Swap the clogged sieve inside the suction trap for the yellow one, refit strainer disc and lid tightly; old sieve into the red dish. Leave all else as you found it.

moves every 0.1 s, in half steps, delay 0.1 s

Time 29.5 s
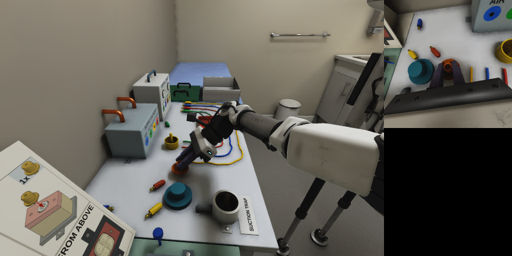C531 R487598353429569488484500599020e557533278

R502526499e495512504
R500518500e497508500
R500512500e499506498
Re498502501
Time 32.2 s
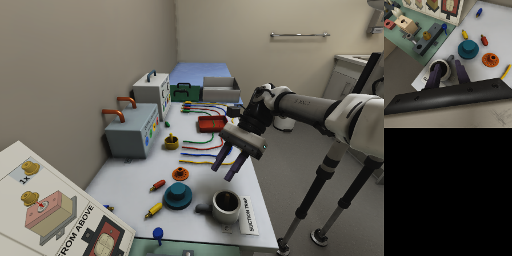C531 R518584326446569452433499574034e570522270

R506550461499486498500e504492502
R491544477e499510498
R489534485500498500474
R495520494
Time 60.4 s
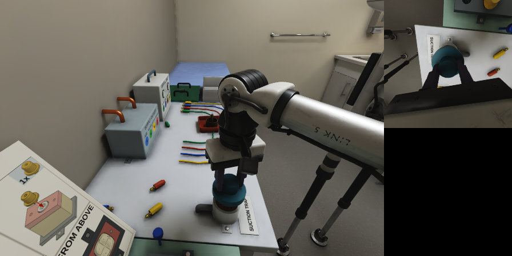C531 R521583320500600500403500477041e585533258

R500540500
R500528500501506502500
R500516500501546502500
R502510499500588500500
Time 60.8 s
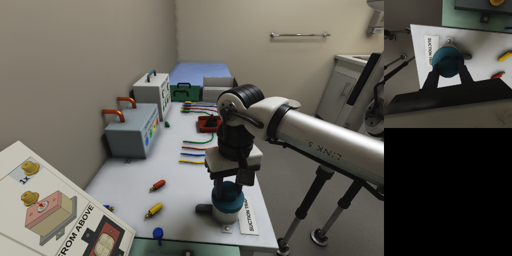C531 R521590320500600500402500478041e585537257

R502508499500614500500e497522500
R503506500500618500500e496524501
R502506499500618500500
R502506499499618498500
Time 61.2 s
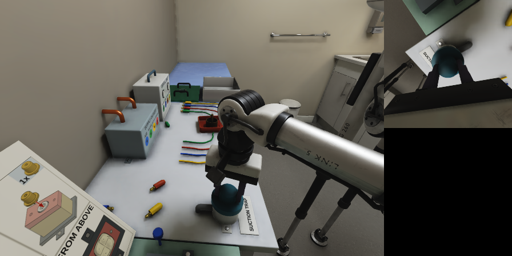C531 R521592320500600500411500546041e585541256

R503504500500618500500
R502504499500614500500
R502504499500614500500e498516501
R502504499500612500500
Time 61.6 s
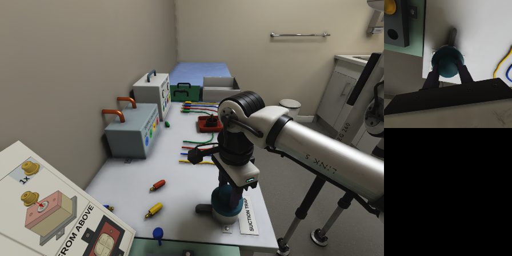C531 R521593319500600500473500596041e585544256

R502504499500612500500
R502504499500612500500
R502504499500614500500
R502504499500614500500
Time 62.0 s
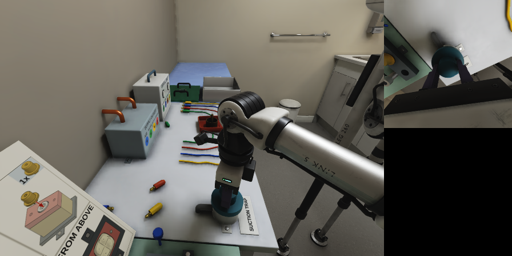C531 R521593319500600500549500587041e585546256

R500504500500614500500
R500504500500612500500
R500502500500612500500e503480498
R500502500500612500500
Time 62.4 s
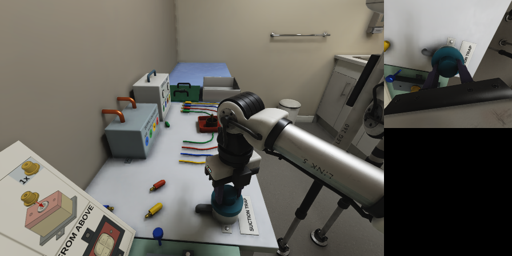C531 R521593319500600500597500526041e585548257

R500502500500614500500
R500502500500612500500
R498502501500612500500
R498502501500612500500
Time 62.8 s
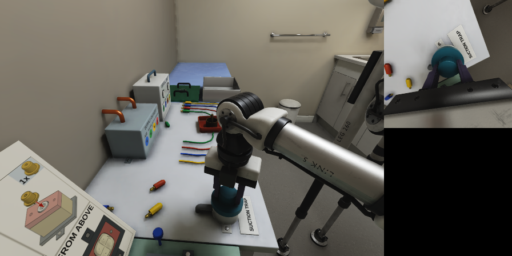C531 R520593319500600500587500450041e585545256

R500502503500614500500
R500502503500614500500e497514502
R500502503500612500500
R501502502500612500500
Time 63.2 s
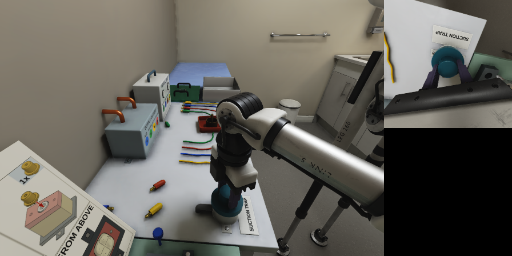C531 R520593319500600500525500403041e584547257

R501502502500612500500
R501502502500606500500
R501502502500570500500
R501502502
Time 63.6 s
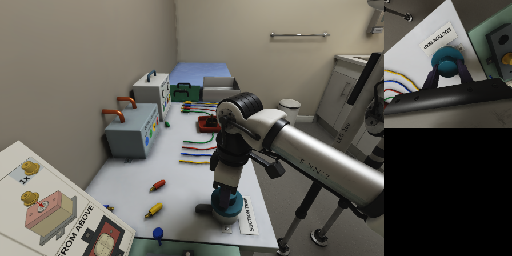C531 R520593319500600500451500413041e584549257

hold
R501502502500500500500
R501502502500500500511
hold
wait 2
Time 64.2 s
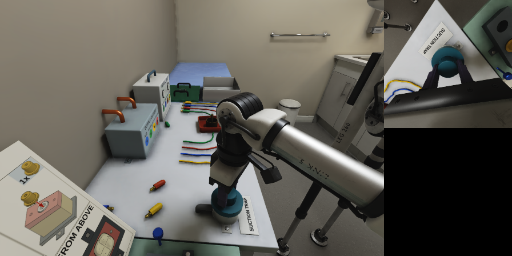C531 R520593319500600500440500420041e584549257

hold
hold
R500500500500492500500
R500500497500454500500
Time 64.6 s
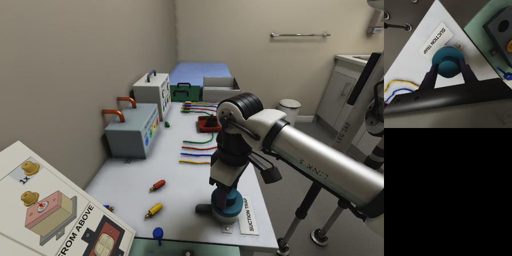C531 R520593320500600500440500420052e584549257

R502498496500412500500e503498498
R502498496500388500500
R502498499500382500500
R500500500500380500500
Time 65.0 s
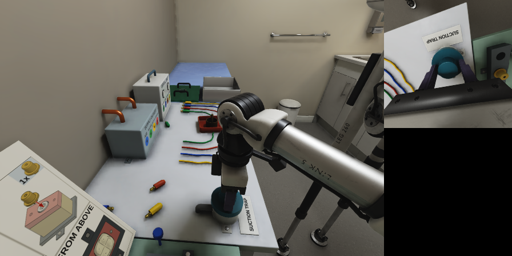C531 R521593319500600500496500400052e584548257

R501500502500380500500
R500500500500382500500e502494499
R500500500500382500500
R500500500500382500500
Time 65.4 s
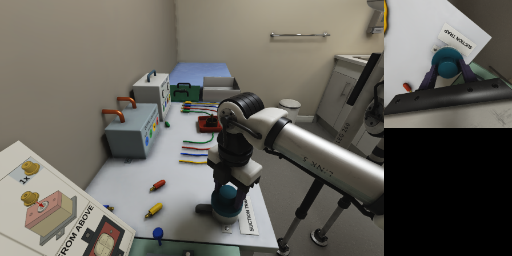C531 R521593319500600500571500430052e585546257

R500500500500380500500
R500500500501380502500
R500500500501382502500e503492500
R500500500500382500500
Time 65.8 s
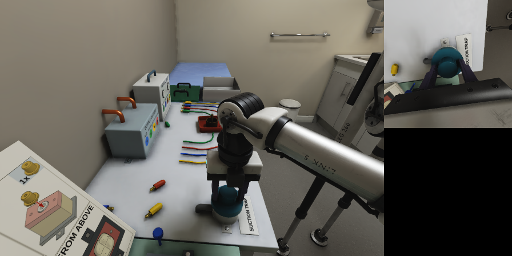C531 R521593319500600500600500506052e585543256

R500500500500382500500
R500498500500380500500e502490499
R500500500500380500500
R500500500500382500500
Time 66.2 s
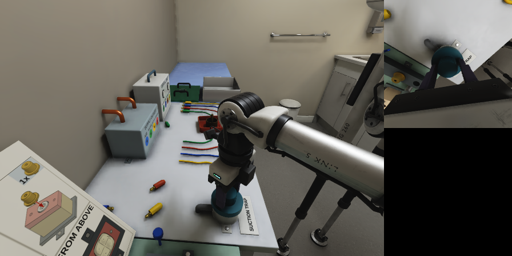C531 R521593319500600500563500578052e585541256

R500502500500382500500
R500498500500382500500
R500500500500382500500
R500500500500382500500
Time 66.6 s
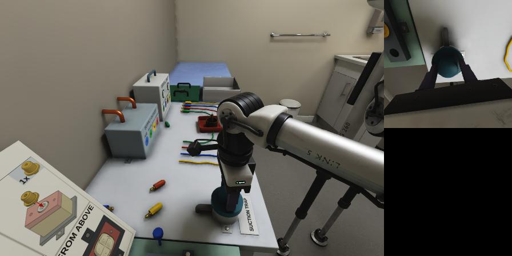C531 R521593319500600500485500599052e586538257

R500500500500380500500e504486499
R500498500498380501500
R500500500498388501478
R498500501500428500500
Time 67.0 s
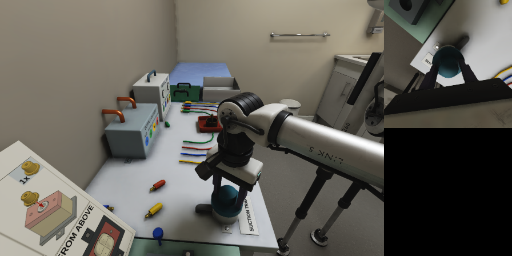C531 R521593319500600500417500555052e586534257

R500500500
R500500500500496500500
hold
R502500499500500500500
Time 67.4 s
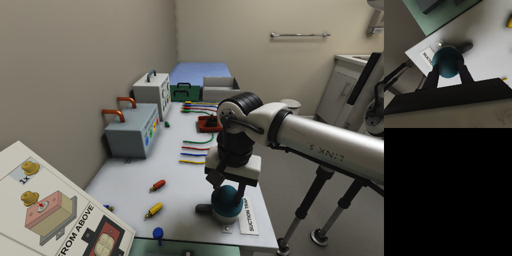C531 R520593319500600500407500536042e586532257

R502500499500508500500
R502500499500546500500
R500502500500588500500
R500502500500614500500
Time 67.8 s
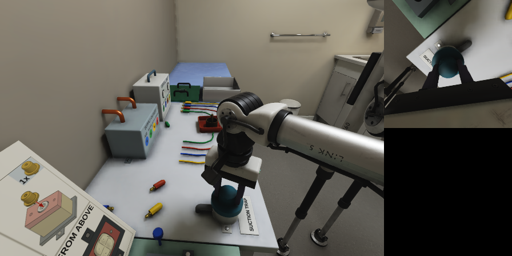C531 R520593319500600500416500554042e586533257

R502502499500620500500e499528496
R502502499500620500500
R502502499500620500500
R502502499500620500500
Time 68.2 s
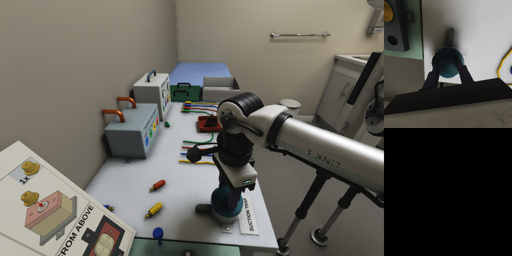C531 R520593319500600500482500598042e586537257

R502502499500620500500
R502502499500620500500
R502502499500620500500e499522498
R502502499500618500500
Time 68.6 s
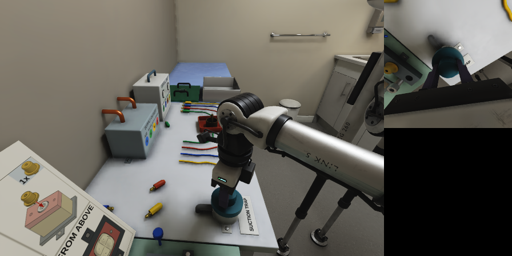C531 R520593319500600500562500579042e586540256

R502502499500618500500
R502502499500620500500
R502502499500620500500
R502502499500620500500e497516502
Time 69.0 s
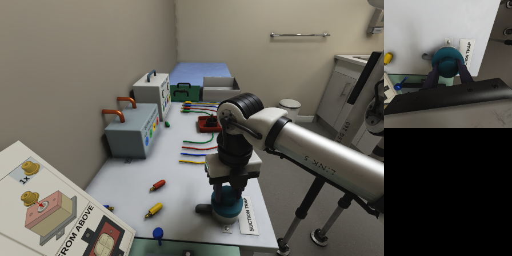C531 R520593319500600500600500507042e585543256

R502502499500618500500
R502502499500618500500
R502502499500620500500
R502502499500620500500
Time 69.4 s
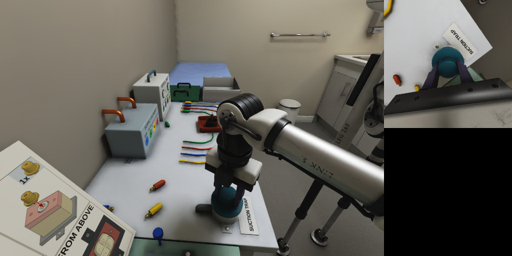C531 R520594319500600500573500431042e585546256

R502502499500620500500
R502502499500618500500
R502502499500618500500
R502502499500620500500
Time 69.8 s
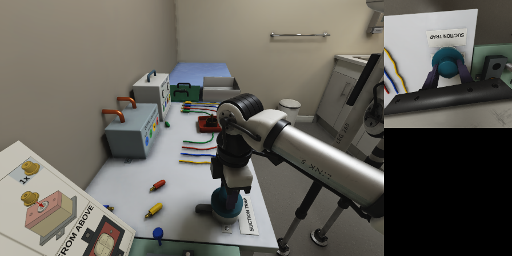C531 R520594319500600500498500400042e584547257

R502502499500612500500
R502502499500572500500
R502502499500530500500
hold
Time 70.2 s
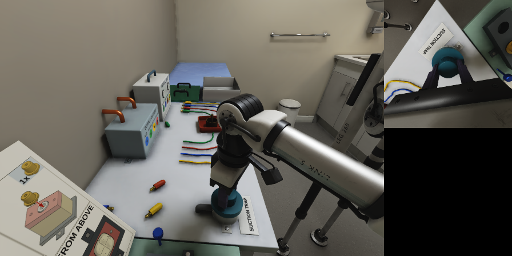C531 R520594319500600500439500420042e584548257

hold
R502502499500500500511
hold
hold
hold
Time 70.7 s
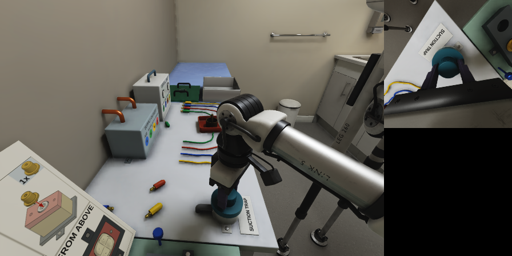C531 R521594319500600500438500422052e584549257

R500500500500490500500
R498498501500454500500
R498498501500414500500e499500498
R500498500500392500500
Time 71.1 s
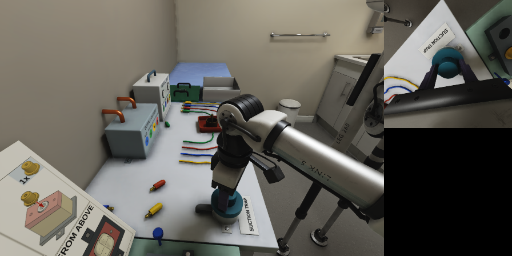C531 R521594319500600500455500411053e584548257

R500500500500388500500
R500500500500386500500
R500500500500386500500e502496499
R500500500500386500500
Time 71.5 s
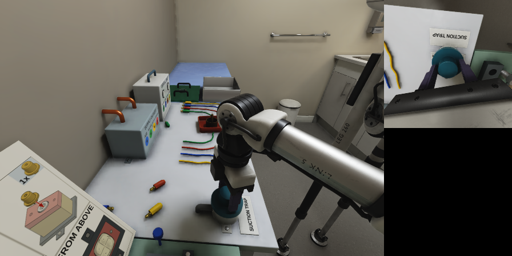C531 R520594319500600500532500405053e585547257

R500500500500388500500
R500502500500388500500
R502500499500386500500
R500500500500386500500e503496498
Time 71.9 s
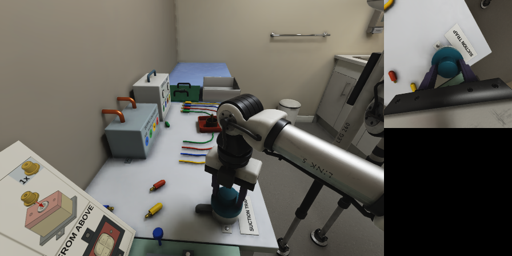C531 R521594319500600500590500456053e585545256

R500498500500386500500
R500500500500386500500
R500500500498386501500
R500500500498388501500
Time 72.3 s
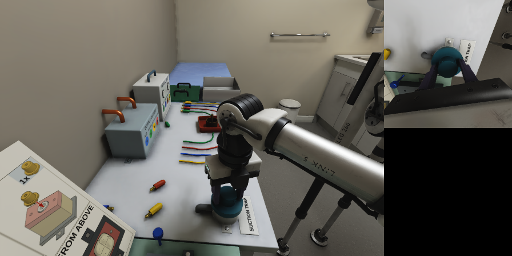C531 R521594319500600500594500534053e585544256

R500500500500388500500
R500500500501386502500
R500500500501386502500e501490502
R500500500500386500500
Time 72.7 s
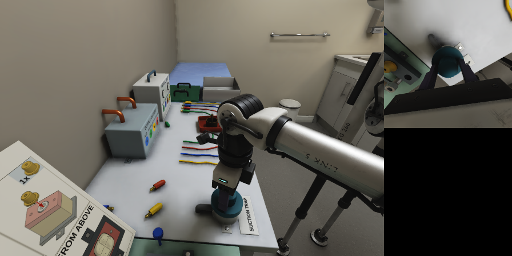C531 R521594319500600500542500591053e585540256

R500500500500386500500
R500500500500386500500
R500500500500388500500e501486502
R500500500500388500500
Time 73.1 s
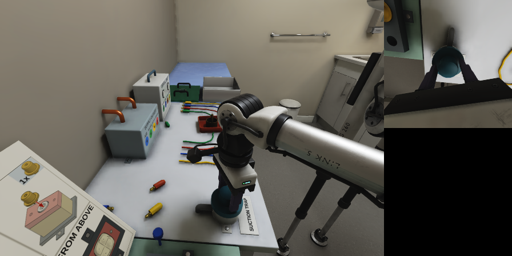C531 R521594319500600500464500593053e586537257

R500500500500386500500
R500498500500386500500e503484500
R500498500501394502500
R500500500500430500500
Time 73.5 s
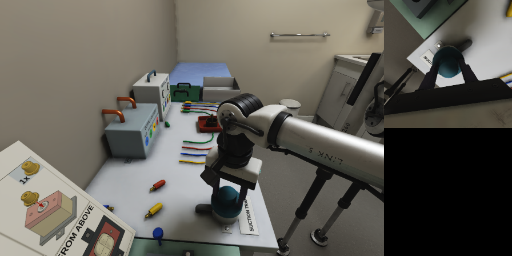C531 R521594319500600500409500540053e586534257

hold
hold
R500500500500500500478
hold
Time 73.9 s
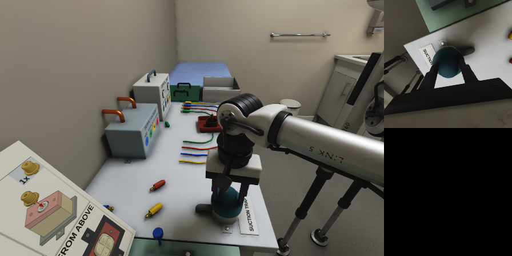C531 R521594319500600500402500520053e586533257

hold
hold
R501500502500508500500
R501500502500544500500
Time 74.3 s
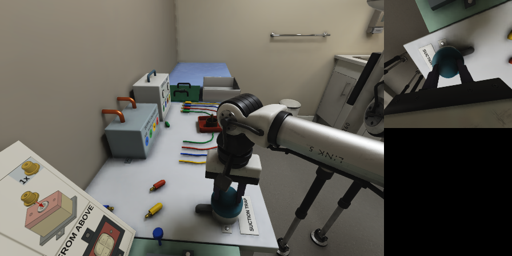C531 R520594319500600500402500520042e586533257

R501502502500582500500
R503502500500606500500
R503502500500610500500e499526496
R503502500500612500500
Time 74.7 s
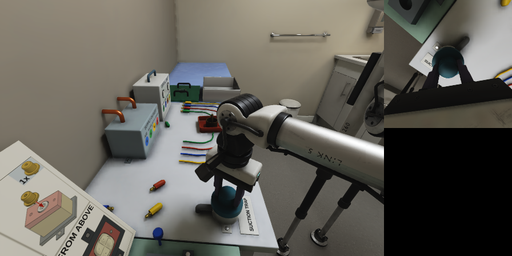C531 R520594319500600500428500569042e586535257

R503502500500612500500
R503502500500612500500
R503502500500610500500
R503502500500610500500
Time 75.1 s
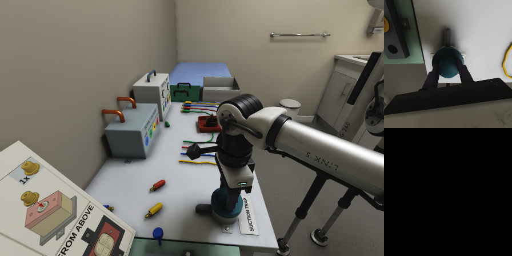C531 R520594319500600500496500600042e586538257

R503502500500610500500e499520498
R503502500500612500500
R502502499500612500500
R502502499500612500500
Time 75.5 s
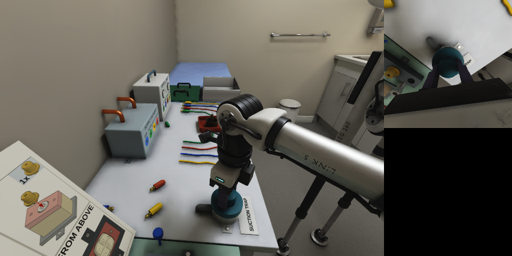C531 R520594319500600500567500575042e585541256

R502502499500610500500
R502502499500610500500e498514501
R502502499500612500500
R502502499500618500500
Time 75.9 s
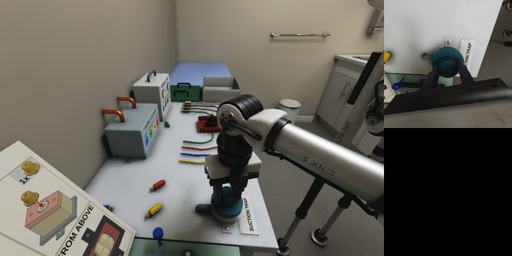C531 R520594319500600500599500512042e585543256

R501502502498626501500
R502502503500624500500
R503502500498622501500e497518500
R503502500498626501500
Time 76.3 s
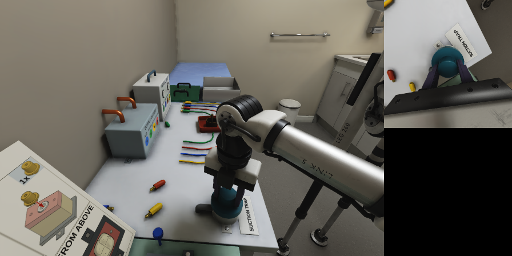C531 R520594319500600500581500442042e585545256

R503502500500624500500
R503502500500610500500
R504502502500594500500
R506502501499580498500
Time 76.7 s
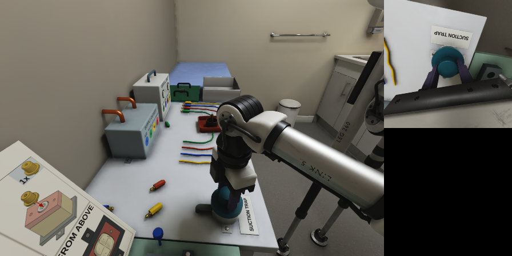C531 R520594319500600500523500403042e585548256

R503500500499564498500
R503500500500546500500
R503500500500528500500
hold
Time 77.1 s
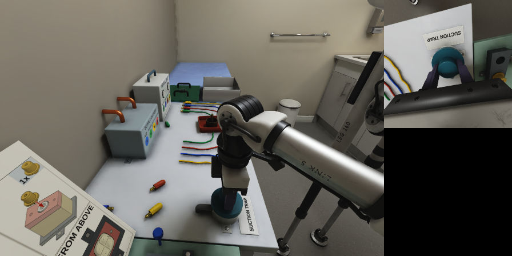C531 R520594319500600500494500400042e585548256

hold
R502500499500514500526
hold
hold
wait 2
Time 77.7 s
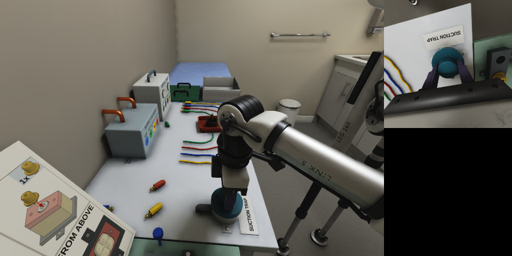C531 R521594319500600500491500400050e585548256

hold
hold
hold
R500476500
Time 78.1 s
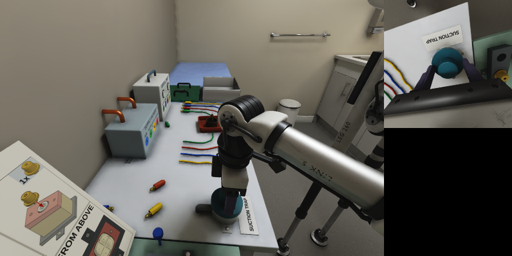C531 R521594319500600500487500401068e585548256

R503448500e502442503
R518422504e512428499
R535410507e520434498
R547414510e532428497
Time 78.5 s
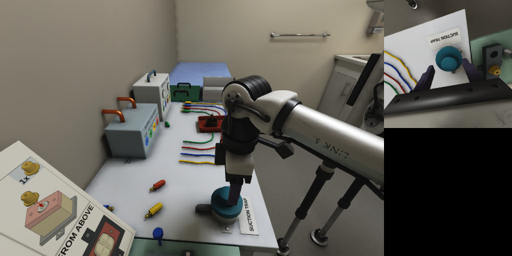C531 R523583320500600500487500401068e586540256

R551434510e539428499
R540454508
R525474504
R511488502
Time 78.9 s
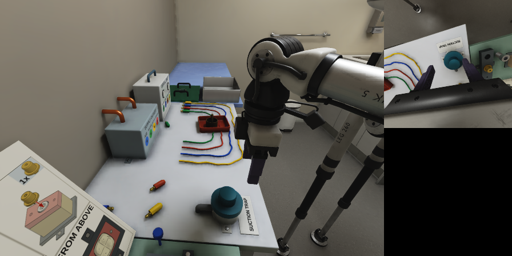C531 R532571322499600500487500401068e592527256

R506494501
hold
hold
hold
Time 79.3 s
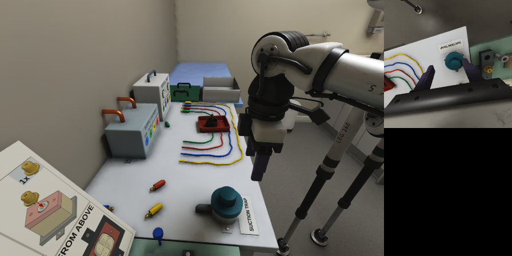C531 R533569322500600500487500401068e593526256

hold
hold
hold
hold
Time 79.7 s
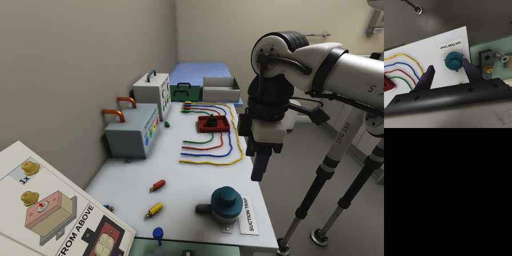C531 R533569322500600500487500401068e593526256

hold
hold
hold
hold
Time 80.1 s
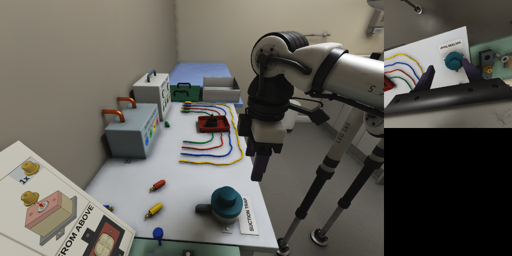C531 R533570322500600500487500401068e593526256

done
